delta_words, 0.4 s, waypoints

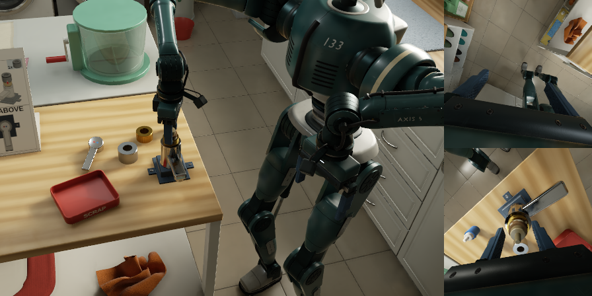R -83 885 1057, 0 100 1, -13 1 -99, 53. L 249 736 706, 0 100 0, -56 0 83, 110. Base. Camera 1023, 4 66 75, 100 -7 0

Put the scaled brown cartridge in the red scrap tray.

R right 0 ccw 1 close 32 B500500500
